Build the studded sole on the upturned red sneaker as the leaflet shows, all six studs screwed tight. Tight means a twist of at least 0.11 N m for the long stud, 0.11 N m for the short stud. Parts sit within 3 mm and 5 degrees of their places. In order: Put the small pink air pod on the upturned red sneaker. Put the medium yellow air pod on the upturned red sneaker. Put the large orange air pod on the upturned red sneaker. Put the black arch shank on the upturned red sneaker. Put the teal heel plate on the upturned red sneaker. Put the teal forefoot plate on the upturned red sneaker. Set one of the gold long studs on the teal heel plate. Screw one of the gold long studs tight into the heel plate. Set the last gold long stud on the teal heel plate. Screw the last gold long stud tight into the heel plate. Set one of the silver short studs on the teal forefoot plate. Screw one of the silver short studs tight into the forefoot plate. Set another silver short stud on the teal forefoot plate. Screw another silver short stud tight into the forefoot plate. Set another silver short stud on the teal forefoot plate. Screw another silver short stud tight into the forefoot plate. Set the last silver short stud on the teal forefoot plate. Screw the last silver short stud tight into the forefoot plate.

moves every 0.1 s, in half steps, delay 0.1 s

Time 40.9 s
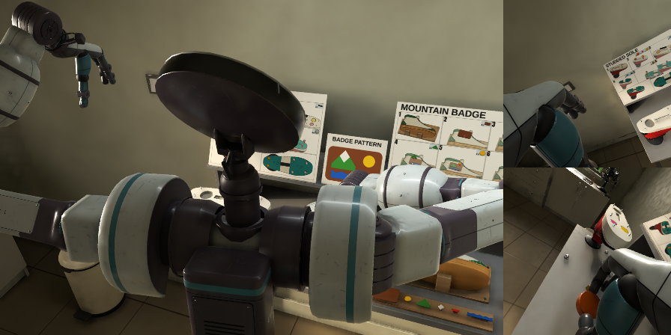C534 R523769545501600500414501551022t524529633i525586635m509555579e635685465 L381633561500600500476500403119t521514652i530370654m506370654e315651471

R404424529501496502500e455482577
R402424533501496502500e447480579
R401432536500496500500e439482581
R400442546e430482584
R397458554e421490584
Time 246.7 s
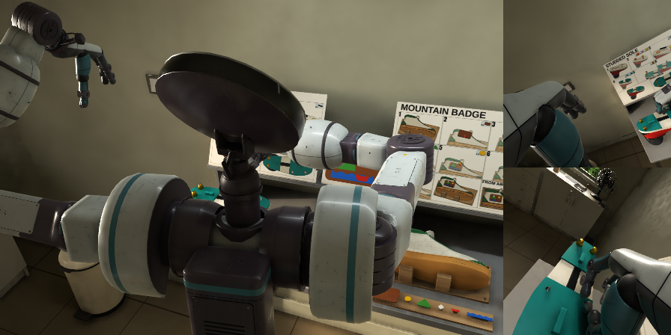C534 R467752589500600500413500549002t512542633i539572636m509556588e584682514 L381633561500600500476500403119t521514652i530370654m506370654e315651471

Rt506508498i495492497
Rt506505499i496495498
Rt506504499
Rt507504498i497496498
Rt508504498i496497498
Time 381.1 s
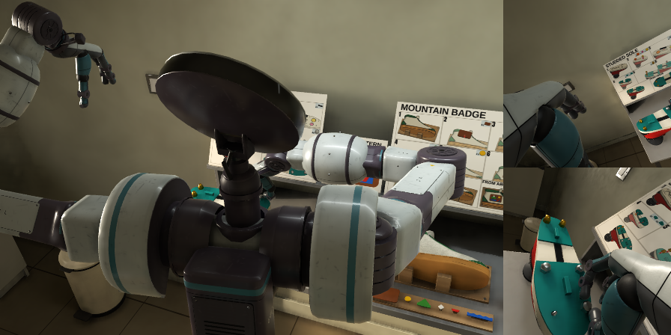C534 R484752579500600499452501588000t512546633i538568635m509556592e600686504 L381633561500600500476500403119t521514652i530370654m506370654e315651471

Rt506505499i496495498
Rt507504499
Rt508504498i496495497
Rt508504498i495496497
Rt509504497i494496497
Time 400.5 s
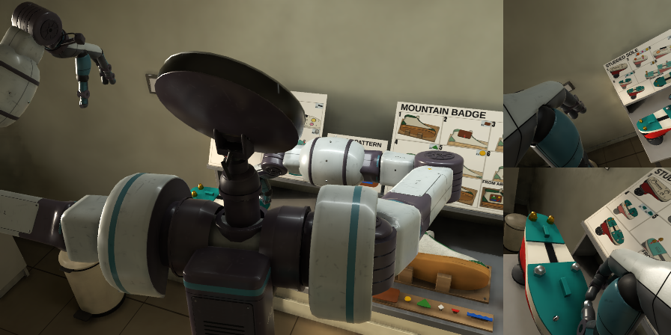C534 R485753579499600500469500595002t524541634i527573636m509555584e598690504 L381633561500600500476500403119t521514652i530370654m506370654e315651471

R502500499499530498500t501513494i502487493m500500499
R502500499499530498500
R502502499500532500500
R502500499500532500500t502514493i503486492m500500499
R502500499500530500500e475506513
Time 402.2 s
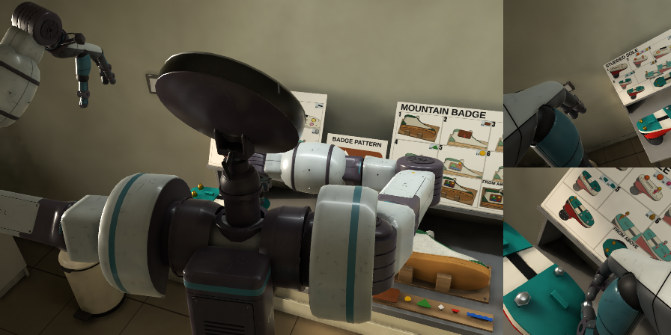C534 R485753579500600500516500599002t524542634i527573636m509556580e588695508 L381633561500600500476500403119t521514652i530370654m506370654e315651471

Ri499501500
Rt500499500i500502500
Rt500498500i500502500
Rt500496500i499504500
Rt500495500i499506500m500499504
Rt500498500i500504499m500500507
Ri500502499m500500508
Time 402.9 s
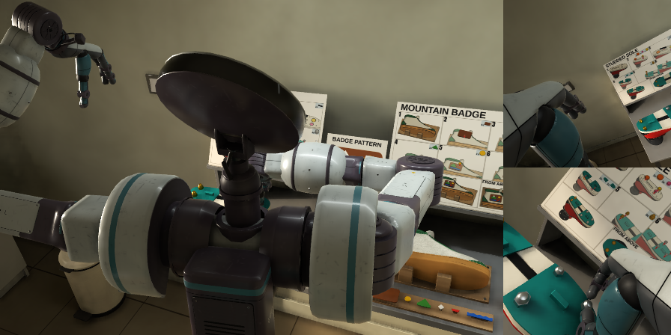C534 R485753579500600500516500599009t524537634i526579636m509554583e588695508 L381633561500600500476500403119t521514652i530370654m506370654e315651471

Rm500500507
Rm500500505
hold
hold
R501500502498470501500t500499500i500501500m500500501
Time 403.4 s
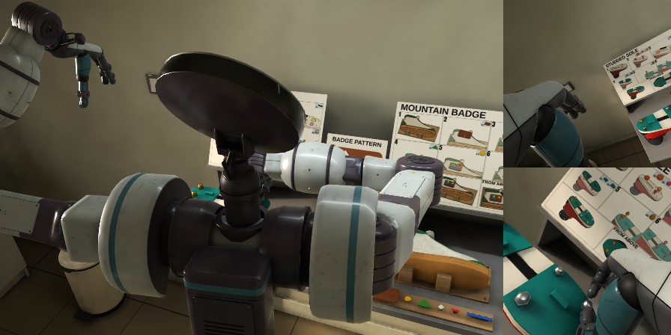C534 R485753579500600500516500599010t524537634i526580635m509554592e588695508 L381633561500600500476500403119t521514652i530370654m506370654e315651471

R501500502498440501500
R502500504501430502500e552470478
R501500502499430503500
R499498503499428503500
R496500502499428503500
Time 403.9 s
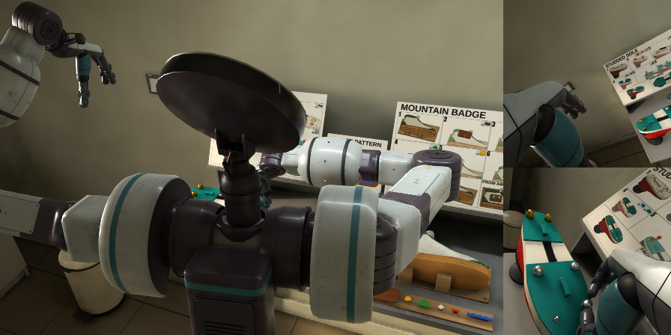C534 R485754579501600499463501593011t524536634i526580635m509554593e597689505 L381633561500600500476500403119t521514652i530370654m506370654e315652471

R496500502499430503500e517462498
R498500501499434503500e507450508
R499498503499458503500
R498500501499484503500e500484504
hold
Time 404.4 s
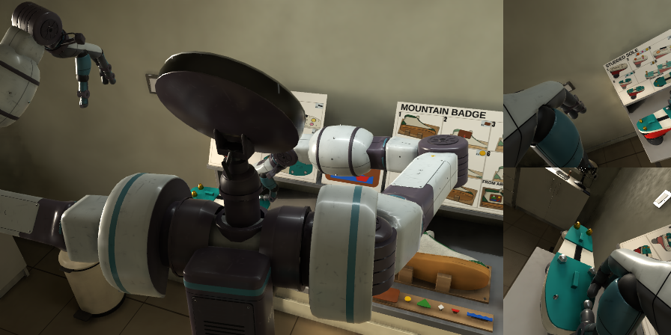C534 R484754579500600500422500562011t524536634i526580635m509554593e601679505 L381633561500600500476500403119t521514652i530370654m506370654e315651471

R500498500
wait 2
Rt500503500i500497500
Rt500505500i501495500
Ri501495500
Rt500503500i501495500
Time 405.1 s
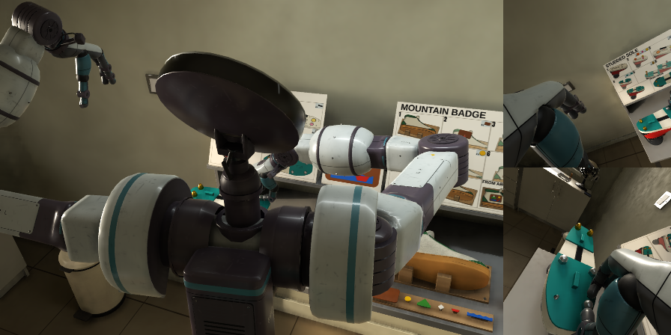C534 R484753579500600500422500562007t524539634i526578636m509554593e601678505 L381633561500600500476500403119t521514652i530370654m506370654e315651471

Rt500497500i500495500
Ri500495500
Rt500501499i500498499
Rt500504498i500498498m500500498
Rt500506498i501496498m500500497
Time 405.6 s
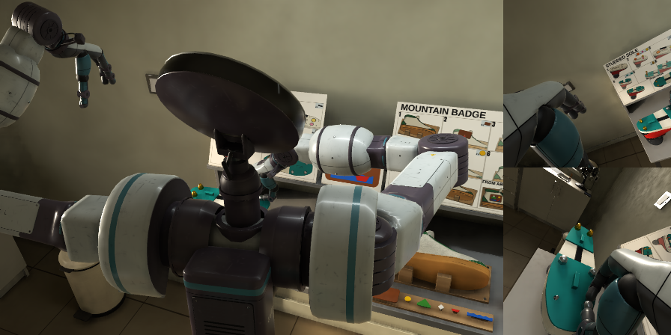C534 R484753579500600500422500562005t524538633i527572636m509554593e601678505 L381633561500600500476500403119t521514652i530370654m506370654e315651471

hold
Rm500500498
Rm500500498
Rt501505498i501495497
Rt501506498i501494497m500500498
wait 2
R500500500500506500500t501507497i501492496m500500499
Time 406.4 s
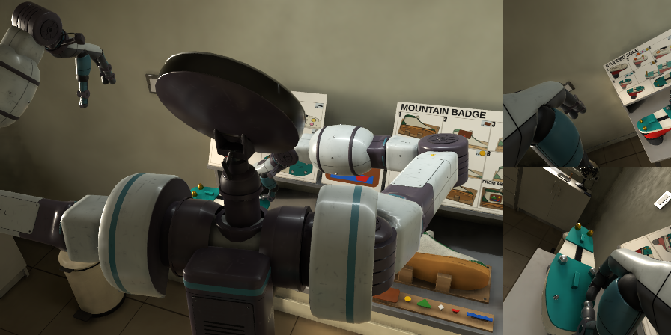C534 R484753579500600500422500562003t524541633i527572636m509554587e601678505 L381633561500600500476500403119t521514652i530370654m506370654e315651471

R500500500500518500500
R502500499500528500500t501509497i502491496m500500498
R503500501500532500500
R503500501500532500500
R502500499500532500500t502510496i501490495m500500499
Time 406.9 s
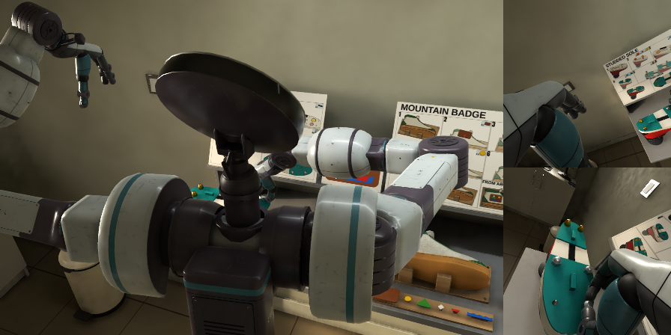C534 R484753579500600499434500575002t524541633i528572636m509554585e601680505 L381633561500600500476500403119t521514652i530370654m506370654e315651471

R502500499500532500500e496512500
R502500499502530499500t502511495i501488494m500500499
R503500501502530499500
R503500501500532500500t502512494i502487493m500500499
R504500500500532500500
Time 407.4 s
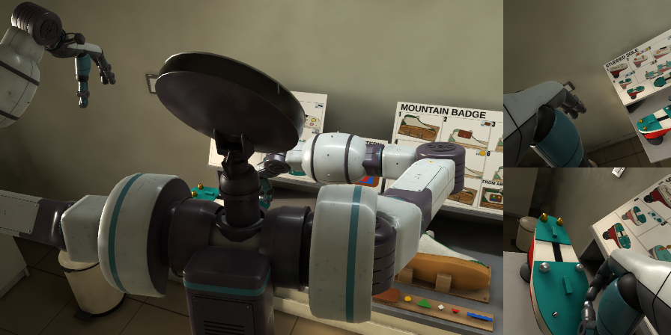C534 R484753579499600500458500591002t523541634i527572636m509554584e599684505 L381633561500600500476500403119t521514652i530370654m506370654e315651471

R504500500500532500500t503514493i503487492m500500499e486508508
R504500500500532500500
R504500498500532500500t503515493i503486492m500501498
R504500498499530498500
R504502498499530498500i502484491
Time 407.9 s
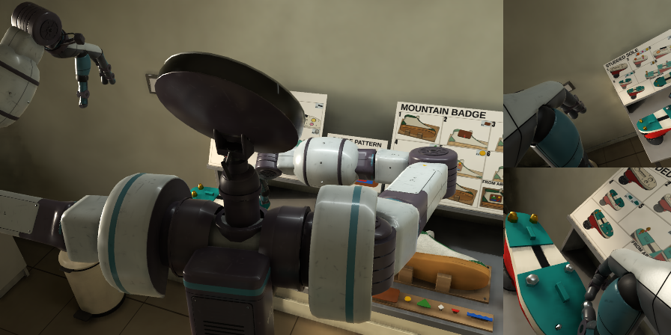C534 R484753579499600500487500599002t523541634i528572636m509555583e595688506 L381633561500600500476500403119t521514652i530370654m506370654e315651471

R504502498500532500500t503516492m500500499
R504502498500532500500e474508512
R505502497499526498500t505517491i504483489m500500499
R504502500499514498500
hold
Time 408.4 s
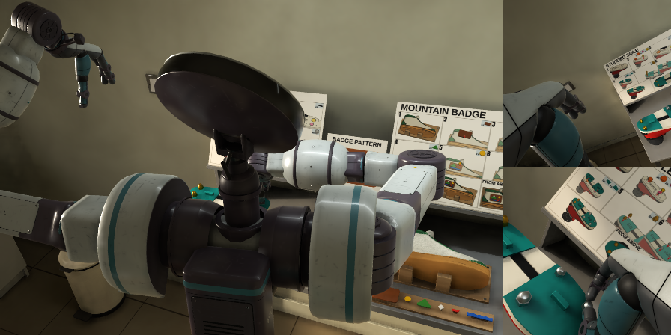C534 R484753579499600500514500599002t522541634i527573636m509555581e589691509 L381633561500600500476500403119t521514652i530370654m506370654e315651471

Rt506519491i504482489m500500499
hold
R502500499500500500500
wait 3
R500500500
hold
hold
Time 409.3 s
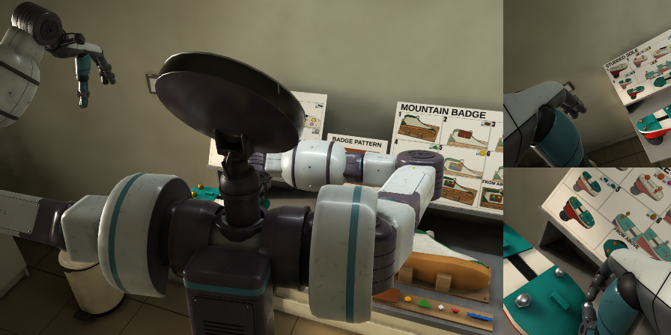C534 R484753579499600500516500599002t522541634i527572636m509555580e589691509 L381633561500600500476500403119t521514652i530370654m506370654e315651471

hold
Rt505515493i503485492m500500499
Rt502505498i501495498
Rt500499500i500501500m500500501
Rm500500501
Rt500498500i500502500
hold
Rt500496500i499504500
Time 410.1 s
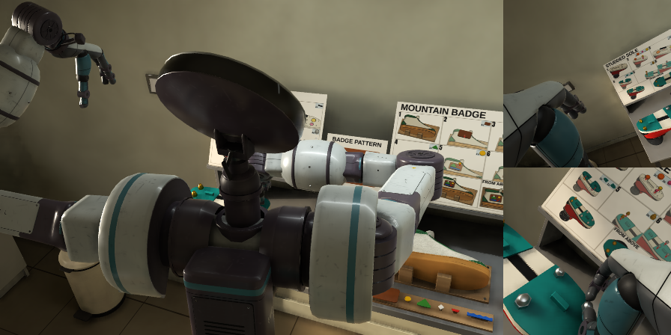C534 R484753579499600500516501599004t522540634i527574636m509555580e589691509 L381633561500600500476500403119t521514652i530370654m506370654e315651471

Rt501496500i499506499m500499506
Rt501498500m500500507
Ri500502499m499500507
Rt501501500m499500507
hold
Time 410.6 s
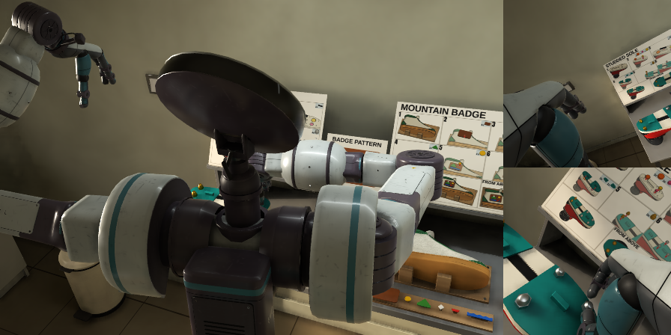C534 R484753579499600500516501599010t523537634i526579635m509555588e589691509 L381633561500600500476500403119t521514652i530370654m506370654e315651471

Rm500500504
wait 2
Lm500501500
Li497500500m500518500
Li494500500m500549485
Li493500499m502566457
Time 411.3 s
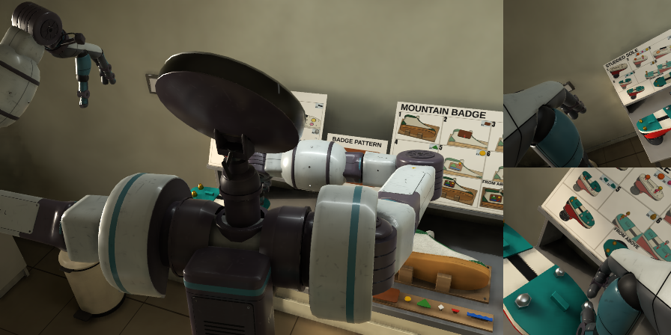C534 R484753579499600500516501599009t524537633i526579635m508555593e589691509 L381633561500600500476500403119t521514652i529370654m506375655e315651471

Li495500499m503553443
Lm503525457
hold
Lm500501494
hold
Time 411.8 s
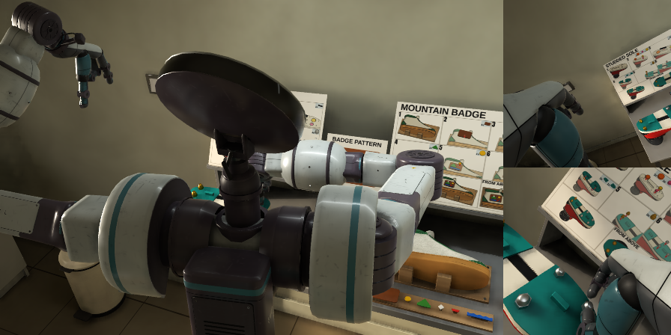C534 R484753579499600500516501599009t524537633i526579635m508555593e589691509 L381633561500600500476500403085t521514652i522371653m509446595e315651471

hold
L500502500m500500499
L500508504500502500500
L499516507498506501500
L499522510498508501500
L500528513498510501500
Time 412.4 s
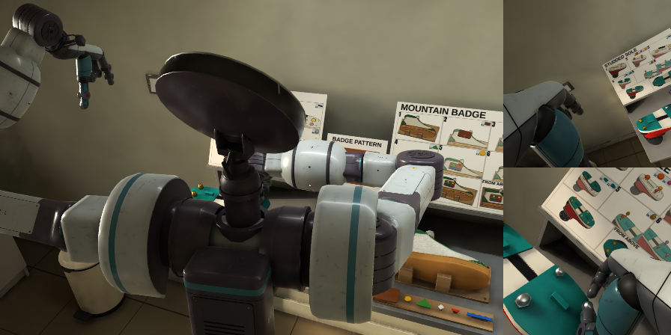C534 R484753579499600500516500599009t524537633i526579635m508555593e589691509 L381635562500600500474500403085t521514652i522371653m508446593e315652471

L501534518496512500500
L501542518496514500500
L502548520497516499500
Re498500501 L503554523497516499500e500526504
L504558525497518499500e504526507
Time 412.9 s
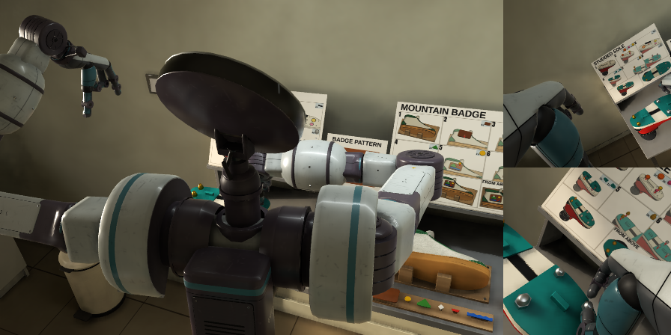C534 R484753579499600500516501599009t524537633i526579635m508555593e589691509 L381645566499600497463497407085t521514652i522371653m508446593e315655471

L508568527497522499500e506528511
L511576528497524499500e505528509
L514574526497524499500e505526509
L517576527499524498500e506530511
L519578526499524498500e506532515
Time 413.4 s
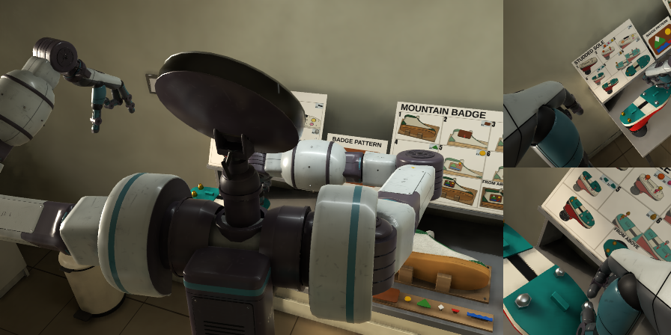C534 R484753579499600500516500599009t524537633i526579635m508555593e588691509 L383663573498600494445494417085t521514652i522371653m508446593e316661473

L522582524501524497500e508534514
L527586524501524497500e509538516
L529570523503524496500e509526516
L529586520501524497500e510528518
L534580520503524496500e511530519
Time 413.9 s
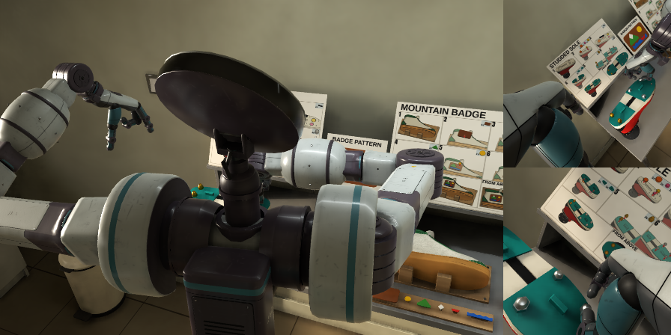C534 R484753579499600500516500599009t524537633i526579635m508555593e589691509 L389685580498600494427494431085t521514652i522371653m508446593e318668476

L533572519504522498500e510520518
L533576514504522498500e510518518
L532568512503520496500e509514516
L531560511504518498500e509510516
L529558507504518498500e508510514
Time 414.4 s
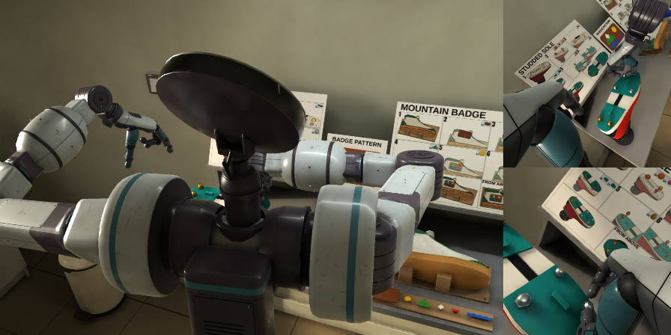C534 R484753579499600500516500599009t524537633i526579635m508555593e589691510 L398705585499600496414497448085t521514652i522371653m508446593e321675482

L526552506504516498500e507508512
L523546505504512498500e508510511
L521538505504512498500e507508510
L515532503502510499500e505504509
L513528502502508499500e504504507
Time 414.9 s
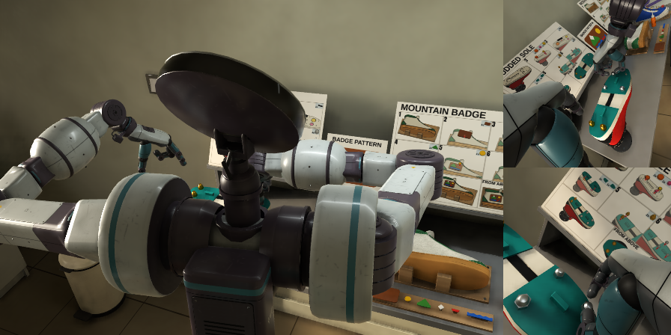C534 R484753579499600500516500599009t524537633i526579635m508555593e589691509 L405718587500600499408499461085t521514652i522371653m508446593e323678485

L510518501e502502504
L505506502502502499500e501498502
hold
hold
hold
